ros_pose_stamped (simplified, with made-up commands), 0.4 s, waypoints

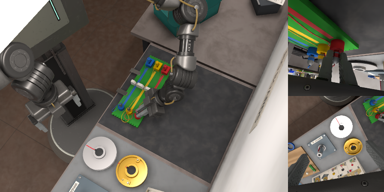R 371 -104 394, 0 0 -100, 0 100 0, 110. L 399 151 47, -34 -60 -72, 86 -52 2, 13. Base. Camera 799 -107 1166, -36 26 -90, 66 75 -5
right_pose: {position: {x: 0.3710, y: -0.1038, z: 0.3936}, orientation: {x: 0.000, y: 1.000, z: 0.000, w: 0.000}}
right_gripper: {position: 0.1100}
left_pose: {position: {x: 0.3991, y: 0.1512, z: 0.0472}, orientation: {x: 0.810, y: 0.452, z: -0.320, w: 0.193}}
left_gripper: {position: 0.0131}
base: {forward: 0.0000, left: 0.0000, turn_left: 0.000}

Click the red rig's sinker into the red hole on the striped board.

right_pose: {position: {x: 0.3721, y: -0.1034, z: 0.3936}, orientation: {x: 0.000, y: 1.000, z: 0.000, w: 0.000}}
left_pose: {position: {x: 0.3991, y: 0.1512, z: 0.0471}, orientation: {x: 0.812, y: 0.452, z: -0.316, w: 0.192}}
left_gripper: {position: 0.0281}
